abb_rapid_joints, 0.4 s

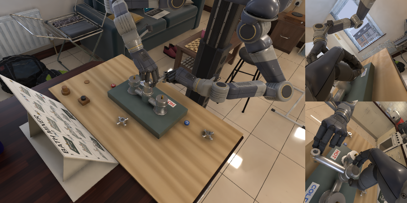R joints 30 87 -84 86 109 -64 -38, 470 -2 176, -1 2 -100, 2 100 2, 41, tips 15 19 125, 24 74 125, 6 74 125, -10 41 65, -22 40 58. L joints 87 43 -110 112 117 -49 -79, 345 27 125, 13 -70 -70, -12 69 -71, 0, tips 15 -42 124, 24 -52 125, 6 -50 125, -10 -41 61, -22 -40 55. Torso joints 651. Base. Camera 938 414 713, -53 -43 -73, -68 72 7
T_ROB_R: MoveAbsJ [29.9,86.5,-84.2,85.8,108.6,-64.3,-37.6], vmax, fine, tool0;
T_ROB_R: g_MoveTo 40.7;
T_ROB_R: Set_thumb [14.8,18.7,124.6];
T_ROB_R: Set_index [24.0,74.4,125.4];
T_ROB_R: Set_middle [5.9,74.4,125.4];
T_ROB_R: Set_ring [-9.8,40.8,65.2];
T_ROB_R: Set_little [-21.8,39.8,58.0];
T_ROB_L: MoveAbsJ [87.3,43.4,-109.8,112.3,117.0,-49.1,-79.1], vmax, fine, tool0;
T_ROB_L: g_MoveTo 0.0;
T_ROB_L: Set_thumb [15.5,-41.9,124.3];
T_ROB_L: Set_index [23.6,-51.8,124.9];
T_ROB_L: Set_middle [6.4,-50.1,125.1];
T_ROB_L: Set_ring [-9.8,-41.2,60.7];
T_ROB_L: Set_little [-21.5,-40.3,55.1];
Set_torso [651.0];
Set_base [0.0,0.0,0.0];

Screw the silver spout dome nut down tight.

T_ROB_R: MoveAbsJ [14.6,85.6,-80.0,61.3,119.3,-93.2,-83.9], vmax, fine, tool0;
T_ROB_R: Set_thumb [15.0,18.8,124.6];
T_ROB_R: Set_index [24.0,74.2,125.3];
T_ROB_R: Set_ring [-9.8,40.6,64.9];
T_ROB_R: Set_little [-20.8,39.8,59.0];
T_ROB_L: MoveAbsJ [87.4,43.4,-109.9,112.5,116.9,-49.0,-79.0], vmax, fine, tool0;
T_ROB_L: g_MoveTo 0.5;
T_ROB_L: Set_thumb [15.4,-46.3,123.0];
T_ROB_L: Set_index [22.4,-49.8,124.5];
T_ROB_L: Set_middle [6.1,-47.9,124.0];
T_ROB_L: Set_ring [-9.9,-40.7,61.2];
T_ROB_L: Set_little [-21.3,-40.3,55.1];
Set_base [0.0,-0.1,0.0];
